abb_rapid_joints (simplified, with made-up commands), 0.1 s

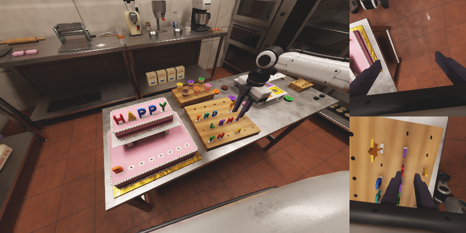R joints 90 70 -93 93 90 -87 -70, 457 -424 132, -1 1 -100, -100 -6 1, 30. L joints 118 73 -92 101 103 -113 30, 392 411 320, 0 0 -100, 0 100 0, 128. Torso joints 386. Base. Head -15 48. Camera 146 -20 553, 65 -17 -74, -26 -97 0
T_ROB_R: MoveAbsJ [89.8,69.8,-93.2,93.0,90.4,-86.8,-70.4], v10, fine, tool0;
T_ROB_R: g_MoveTo 29.9;
T_ROB_L: MoveAbsJ [117.9,73.5,-92.1,101.3,103.1,-112.7,30.3], v10, fine, tool0;
T_ROB_L: g_MoveTo 128.0;
Set_torso [385.7];
Set_base [0.0,0.0,0.0];
Set_head [-14.9,48.0];

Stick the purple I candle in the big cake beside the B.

T_ROB_R: MoveAbsJ [87.2,69.2,-93.3,85.7,89.6,-84.1,-77.0], v300, fine, tool0;
Set_head [-15.1,48.0];
